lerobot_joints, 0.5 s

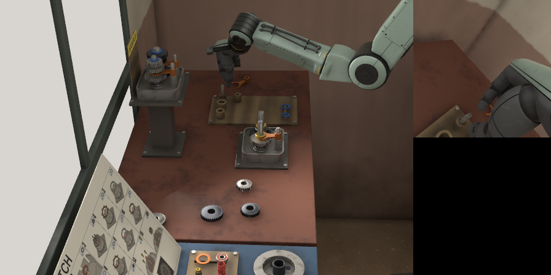R joints -2 22 83 -33 -77 51, 717 -83 95, 7 -7 -100, 64 -76 10, 11, tips 19 35 149, 21 78 150, 8 52 89, -14 48 80. Torso joints 757. Base. Camera -75 1550 1079, 39 -74 -55, -90 -44 -5
{"j1.pos": -1.5, "j2.pos": 22.0, "j3.pos": 83.1, "j4.pos": -32.7, "j5.pos": -77.1, "j6.pos": 50.9, "grip.pos": 10, "thumb_x.pos": 19.2, "thumb_y.pos": 34.7, "thumb_z.pos": 149.1, "index_x.pos": 20.9, "index_y.pos": 78.1, "index_z.pos": 150.4, "middle_x.pos": 8.3, "middle_y.pos": 52.0, "middle_z.pos": 89.1, "ring_x.pos": -13.6, "ring_y.pos": 48.3, "ring_z.pos": 79.8, "t1.pos": 757.3, "forward.pos": 0.0, "left.pos": 0.0, "turn_left.pos": 0.0}

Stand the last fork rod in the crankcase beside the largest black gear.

{"j1.pos": -1.2, "j2.pos": 22.6, "j3.pos": 81.4, "j4.pos": -33.0, "j5.pos": -75.6, "j6.pos": 51.3, "grip.pos": 10, "thumb_x.pos": 19.4, "thumb_y.pos": 35.5, "thumb_z.pos": 148.7, "index_x.pos": 20.9, "index_y.pos": 77.5, "index_z.pos": 150.3, "middle_x.pos": 8.3, "middle_y.pos": 52.0, "middle_z.pos": 89.2, "ring_x.pos": -13.6, "ring_y.pos": 48.3, "ring_z.pos": 79.9, "t1.pos": 757.3, "forward.pos": 0.2, "left.pos": 0.0, "turn_left.pos": 0.0}
